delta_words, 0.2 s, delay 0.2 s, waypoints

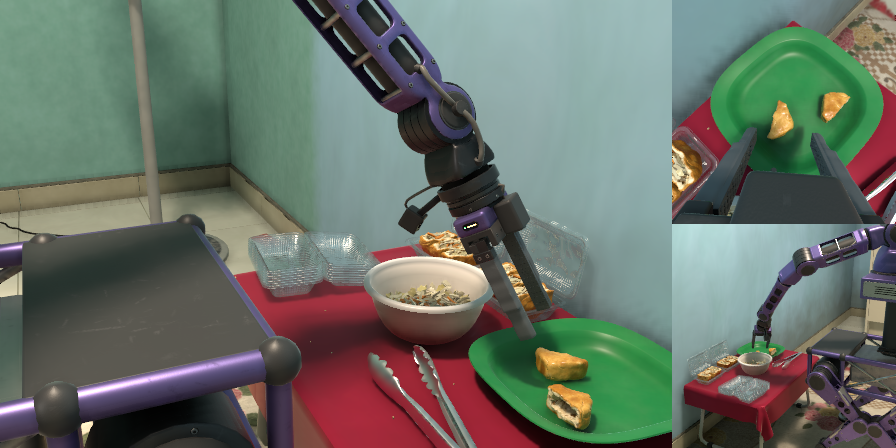R 219 356 699, 45 87 -19, -49 6 -87, 61. Camera 434, 0 33 94, 100 1 0

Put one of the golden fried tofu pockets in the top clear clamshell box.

R down 2 away 2 tipaway 0
